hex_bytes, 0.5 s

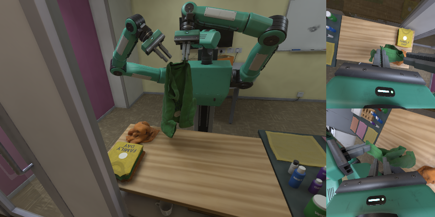R 11 137 754, 66 72 -22, -72 53 -44, 15. L 93 141 731, -15 87 -48, -96 -1 28, 4. Base. Camera 1458, -3 48 88, 100 7 0

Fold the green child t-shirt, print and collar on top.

80D7FA7A4808801807A97800800800800800800FFF800800800
